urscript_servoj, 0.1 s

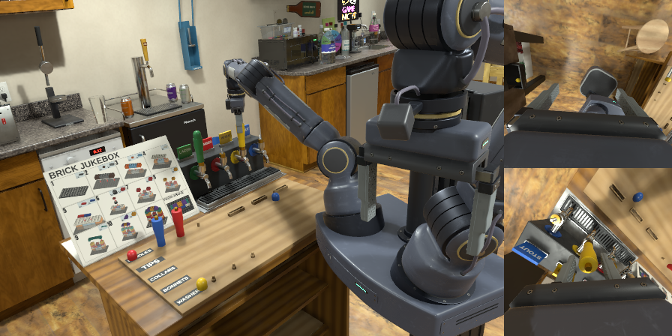R joints 46 37 -69 52 40 89 105, 163 -743 236, 0 0 -100, 38 92 0, 47. L joints -18 -5 -21 79 -22 104 17, 331 369 429, 0 0 -100, 42 -91 0, 110. Torso joints 514. Base. Camera 631 677 674, -31 -87 -38, -93 36 -8
servoj([0.8096, 0.6495, -1.2098, 0.9153, 0.6906, 1.5458, 1.8353]) # right
rq_move(145) # right
servoj([-0.3180, -0.0919, -0.3664, 1.3821, -0.3911, 1.8119, 0.2902]) # left
rq_move(0) # left
set_torso([0.514])
set_base([0.000, 0.000, 0.0000])

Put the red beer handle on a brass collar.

servoj([0.8153, 0.6341, -1.2058, 0.8832, 0.6777, 1.5795, 1.8144]) # right
set_base([0.000, 0.000, -0.0002])
